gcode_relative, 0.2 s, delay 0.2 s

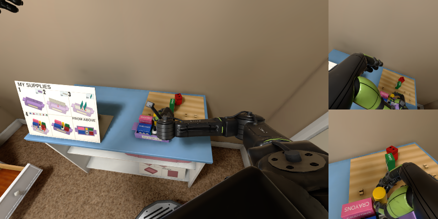R 501 -186 887, 60 29 -74, 41 -91 -2, 21, tips 15 26 125, 24 62 126, 6 63 125, -10 42 56, -22 42 51. L 440 82 1391, -12 -77 -62, -99 7 11, 96, tips 15 12 123, 21 -106 124, 4 -106 125, -13 -107 122, -28 -104 102. Base. Head -25 48. Camera 94 -34 1422, 60 -29 -75, -43 -90 0

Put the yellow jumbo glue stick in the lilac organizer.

T1 G91 G1 X1.0 Y-0.7 Z-14.7 A0.0 B0.0 C0.0 S6.5
